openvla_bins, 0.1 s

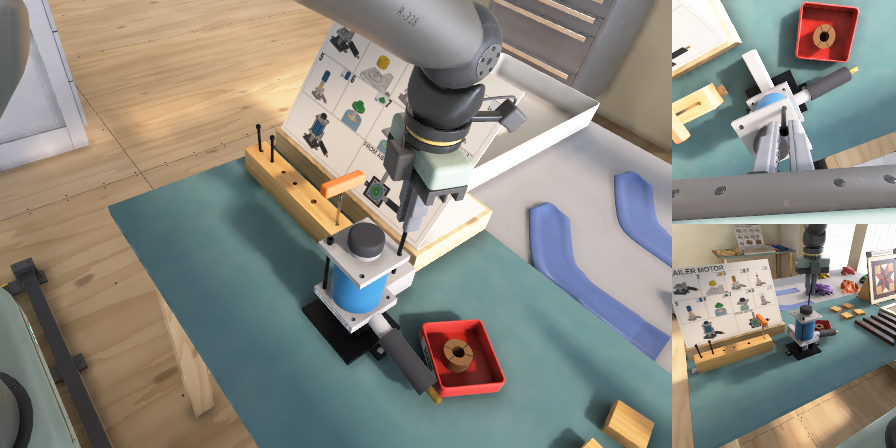R 92 -9 599, -10 71 70, 31 69 -65, 8. Camera 1474, 9 -70 -71

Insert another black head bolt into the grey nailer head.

127 137 136 128 128 128 0
